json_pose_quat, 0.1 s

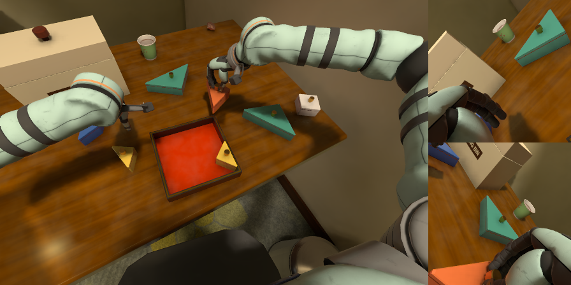R 582 -175 112, 0 -1 -100, 84 55 -1, 9, tips 13 28 105, 17 50 105, 3 49 106. L 532 97 94, 0 -1 -100, -98 -18 1, 41, tips 12 -12 105, 18 -66 105, 3 -65 105. Base. Head -16 49. Camera 171 -23 523, 47 -19 -86, -28 -96 6
{"right": {"position": [0.582, -0.175, 0.112], "rotation": [0.000, 0.476, 0.879, -0.006], "gripper": 0.009, "thumb": [0.013, 0.028, 0.105], "index": [0.017, 0.050, 0.105], "middle": [0.003, 0.049, 0.106]}, "left": {"position": [0.532, 0.097, 0.094], "rotation": [0.004, 0.768, -0.641, 0.001], "gripper": 0.041, "thumb": [0.012, -0.012, 0.105], "index": [0.018, -0.066, 0.105], "middle": [0.003, -0.065, 0.105]}, "base": [0.000, 0.000, 0.000], "head": [-0.286, 0.847]}

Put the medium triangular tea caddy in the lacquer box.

{"right": {"position": [0.566, -0.164, 0.112], "rotation": [0.001, 0.402, 0.916, -0.005], "gripper": 0.000, "thumb": [0.013, 0.035, 0.102], "index": [0.017, 0.046, 0.104], "middle": [0.003, 0.047, 0.104]}, "left": {"position": [0.558, 0.141, 0.092], "rotation": [0.004, 0.789, -0.615, 0.000], "thumb": [0.012, -0.012, 0.104], "middle": [0.003, -0.065, 0.106]}, "head": [-0.283, 0.845]}
